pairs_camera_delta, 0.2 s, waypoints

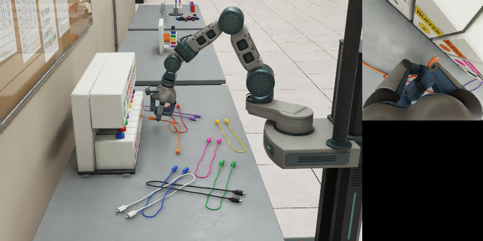R -99 -4 2027, -26 89 37, 7 -37 93, 0, tips 0 4 148, -23 0 94, 0 19 156, 14 0 121. Base. Camera 789, -1 -93 -37

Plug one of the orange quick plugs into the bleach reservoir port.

position x=+0 y=+0 z=+0 thumb thumb_x=+0 thumb_y=+2 thumb_z=-1 index index_x=-1 index_y=+0 index_z=+4 middle middle_x=+0 middle_y=-13 middle_z=-7 ring ring_x=+8 ring_y=+0 ring_z=-16 | base forward=+0 left=+0 turn_left=+0.0
